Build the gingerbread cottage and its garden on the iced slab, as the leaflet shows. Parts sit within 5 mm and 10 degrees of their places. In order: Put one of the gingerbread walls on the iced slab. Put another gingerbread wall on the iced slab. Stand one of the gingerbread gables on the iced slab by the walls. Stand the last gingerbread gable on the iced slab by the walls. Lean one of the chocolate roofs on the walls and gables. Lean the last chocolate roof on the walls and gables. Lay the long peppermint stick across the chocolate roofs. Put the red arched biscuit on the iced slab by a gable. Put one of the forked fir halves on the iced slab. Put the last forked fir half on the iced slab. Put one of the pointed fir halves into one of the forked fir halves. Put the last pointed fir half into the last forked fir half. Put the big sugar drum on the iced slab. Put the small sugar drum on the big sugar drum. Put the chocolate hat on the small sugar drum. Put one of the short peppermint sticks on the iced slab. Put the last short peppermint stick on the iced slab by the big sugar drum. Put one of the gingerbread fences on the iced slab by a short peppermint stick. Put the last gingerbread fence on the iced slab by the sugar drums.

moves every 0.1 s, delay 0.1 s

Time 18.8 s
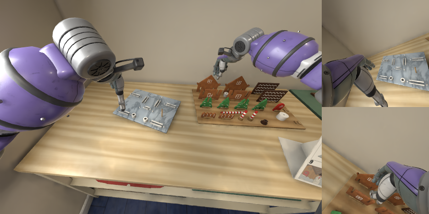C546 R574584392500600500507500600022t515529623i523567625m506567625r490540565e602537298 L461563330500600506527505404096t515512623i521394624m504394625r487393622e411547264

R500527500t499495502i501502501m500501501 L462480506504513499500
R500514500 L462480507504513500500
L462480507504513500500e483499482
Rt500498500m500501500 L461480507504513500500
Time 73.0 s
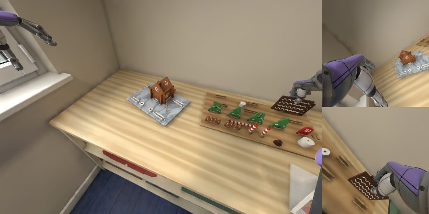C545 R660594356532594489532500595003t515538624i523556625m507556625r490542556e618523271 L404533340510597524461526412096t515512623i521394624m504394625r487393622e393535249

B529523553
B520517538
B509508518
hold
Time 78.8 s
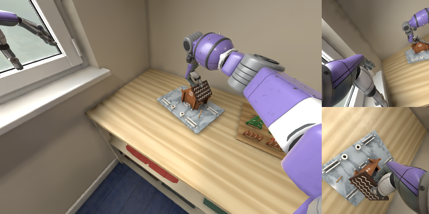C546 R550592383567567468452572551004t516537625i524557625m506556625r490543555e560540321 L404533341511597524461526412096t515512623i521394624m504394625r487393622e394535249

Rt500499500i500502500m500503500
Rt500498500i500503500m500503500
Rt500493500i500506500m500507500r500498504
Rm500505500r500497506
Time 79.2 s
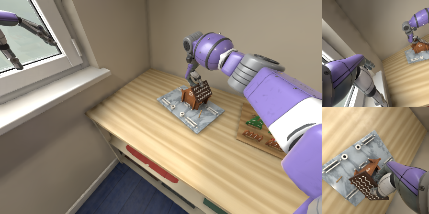C546 R550592383567567468452572551008t516536625i524559626m506559625r490543555e560540321 L404533341511597524461526412096t515512623i521394624m504394625r487393622e394535249

Ri500503500r500498508
hold
R498497503r500500504
R494491508r500500503
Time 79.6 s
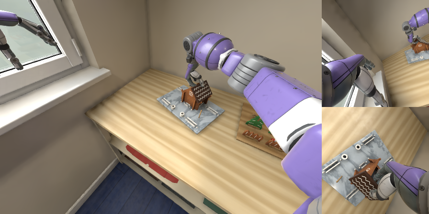C546 R550592383567567468452572551020t515529625i524564625m506564625r490540562e560540321 L404533341511597524461526412096t515512623i521394624m504394625r487393622e394535249

R491481510
R492471509
R495469506
R498474503
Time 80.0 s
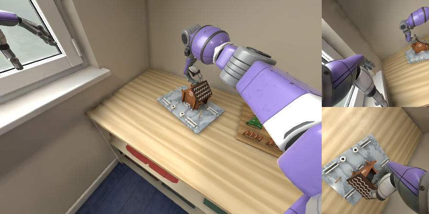C546 R548585386566567467452572551020t515529625i524564625m506564625r490541566e553536323 L404533341511597524461526412096t515512623i521394624m504394625r487393622e394535249

R500483501
R501492500
hold
hold
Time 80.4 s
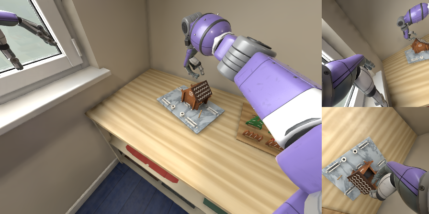C546 R547577387566567468452572551020t515529625i524564625m506564625r490541566e551531324 L404533341511597524461526412096t515512623i521394624m504394625r487393622e394535249

hold
B496497498
B489491493
B480485488
B473479484
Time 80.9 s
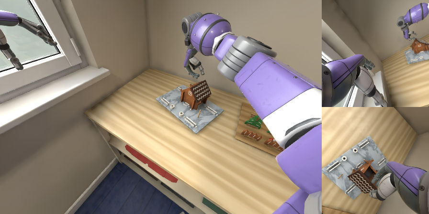C546 R547577387567567468453572551020t515529625i524564625m506564625r490541566e552531323 L404534341511597524461526412096t515512623i521394624m504394625r487393622e395535249

B467474481
B462471477
B457468474
B455466474
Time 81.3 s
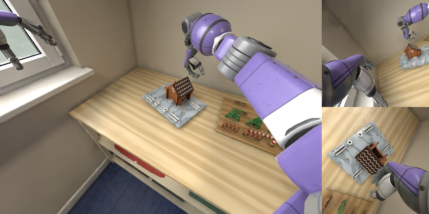C546 R547577387567567468453572551020t515529625i524564625m506564625r490541566e551531323 L404533341511597524461526412096t515512623i521394624m504394625r487393622e394535249

B453464473
R500500500 B454465472
B456467473
B460470476
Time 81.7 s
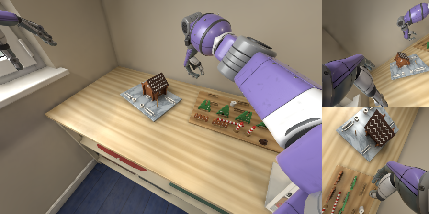C546 R547577387566567468452572551020t515529625i524564625m506564625r490541566e550531324 L404533341511597524461526412096t515512623i521394624m504394625r487393622e394535249

B465473480
B470477482
B478483486
B485489491
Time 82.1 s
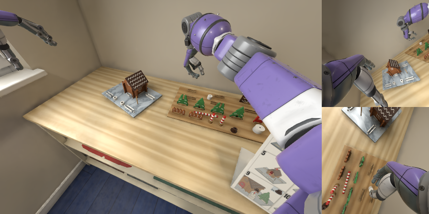C545 R547577387566568468452571551020t515529625i524564625m506564625r490541566e550531324 L404533341510597524461526412096t515512623i521394624m504394625r487393622e393535249

B493495496
hold
hold
hold
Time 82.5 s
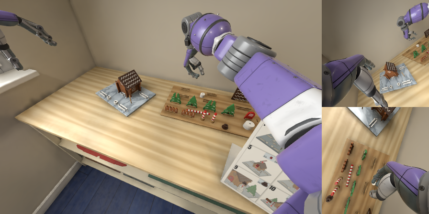C545 R547577387566567468452571551020t515529625i524564625m506564625r490541566e550531324 L404533341511597524461526412096t515512623i521394624m504394625r487393622e394535249

hold
hold
hold
hold
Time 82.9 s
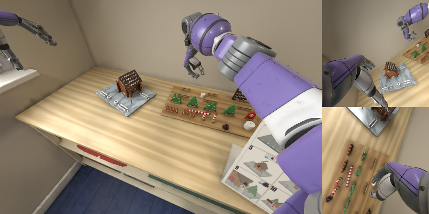C546 R547577387567567468452572551020t515529625i524564625m506564625r490541566e550531324 L404533341511597524461526412096t515512623i521394624m504394625r487393622e394535249

R507501500502503501500t500497500i500503500m500503500
R515502500504506502500
R525503500506509504500
R530504500508512505500
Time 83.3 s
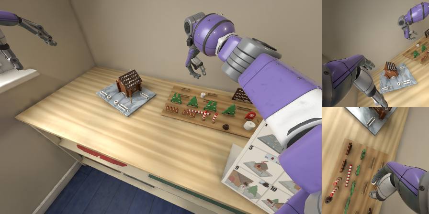C546 R549577387565568467453570554022t515528625i524566625m506565625r490541566e555532323 L404533341511597524461526412096t515512623i521394624m504394625r487393622e394535249

R534504500509514505500
R536504500510514506500
R536505500510514506500
R537505499510514506500
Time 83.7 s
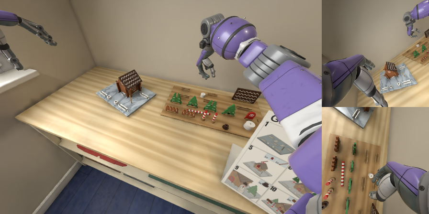C546 R563579387552578465461558571026t515526625i524567625m506567625r490541566e571535319 L404533341511597524461526412096t515512623i521394624m504394625r487393622e394535249

R536505499510514505500
R536504500510514505500
R536504500509514506500
R537505499510514506500
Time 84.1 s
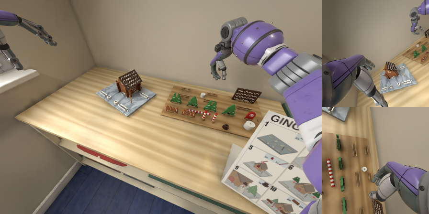C546 R576581387541585467471546584026t515526625i524567625m506567625r490541566e585537312 L404533341511597524461526412096t515512623i521394624m504394625r487393622e394535249

R535505499510514505500
R536505499510514506500
R536505499510514506500
R537505499510515505500
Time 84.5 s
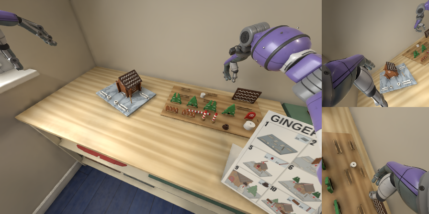C546 R593584387525593474489529595026t515526625i524567625m506567625r490541566e596538304 L404533341511597524461526412096t515512623i521394624m504394625r487393622e394535249

R536505499510514505500
R535505498509514506500
R536505498510514506500
R536506499510514506500
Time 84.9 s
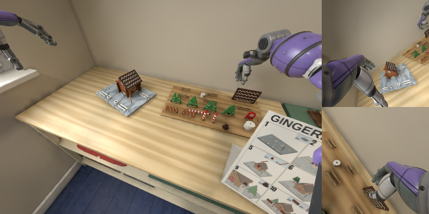C546 R608586387512598484508516598026t515526625i524567625m506567625r490541566e603537297 L404533341511597524461526412096t515512623i521394624m504394625r487393622e394535249

R534506499510514505500
R532507499509513505500
R524508498507510503500
R516508499504506502500
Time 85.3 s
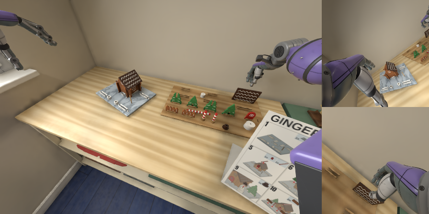C546 R622589387502600496527503596026t515526625i524567625m506567625r490541566e608535291 L404533341511597524461526412096t515512623i521394624m504394625r487393622e394535249

R508506500502503501500
R502503500
hold
hold
